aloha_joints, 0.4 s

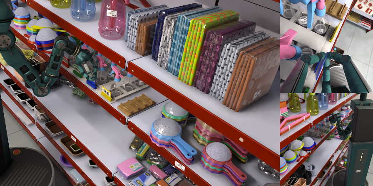R joints -43 21 141 -13 -102 146, 445 206 434, 56 -15 -81, -52 -83 -21, 3, tips 0 -11 153, 8 4 152, -9 5 152. Torso joints 588. Base. Camera 940 -1126 1315, -14 82 -56, 96 25 12
[-0.748, 0.365, 2.458, -0.226, -1.772, 2.546, 0.02, 0.000, -0.011, 0.153, 0.008, 0.004, 0.152, -0.009, 0.005, 0.152, 0.588, 0.000, 0.000, 0.000]

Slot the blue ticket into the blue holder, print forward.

[-0.744, 0.350, 2.434, -0.226, -1.745, 2.543, 0.00, 0.000, -0.004, 0.150, 0.003, 0.002, 0.150, -0.007, 0.004, 0.151, 0.588, 0.000, 0.000, 0.000]
